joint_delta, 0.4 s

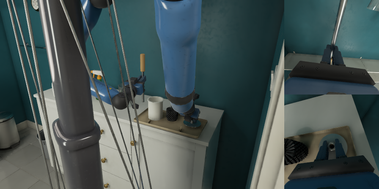R joints -42 23 44 -21 -26 -150, 548 162 36, 60 33 -73, 48 -88 -1, 25. L joints -53 -44 114 -101 -90 110, 298 291 288, 82 54 17, -55 83 0, 12. Torso joints 815. Base. Camera -231 -589 604, 48 80 -37, 85 -52 -2

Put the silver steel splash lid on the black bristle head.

R500460639552407440475 L497500500500497500488 B500500500
